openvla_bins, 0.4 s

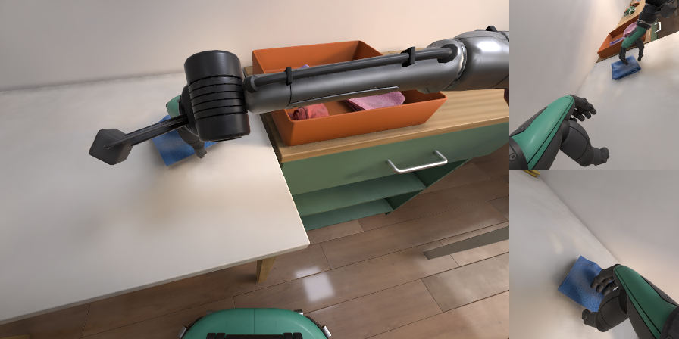R -124 -56 369, -11 42 90, -55 -78 30, 42, tips 15 18 124, 21 76 125, 4 75 125, -12 76 122, -27 78 109. L -471 -43 228, 9 49 87, -55 75 -37, 66, tips 15 -6 124, 21 -88 125, 4 -88 125, -12 -88 121, -27 -88 110. Base. Head 0 32. Camera 1089, 0 -60 -80

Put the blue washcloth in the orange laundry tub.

128 129 130 128 128 128 112 128 128 128 128 128 128 128 128 128 128 128 128 128 128 128 128 128 128 128 128 128 175 128 128 128 128 128 128 128 128 128 128 128 128 128 128 128 128 128 128 128 128
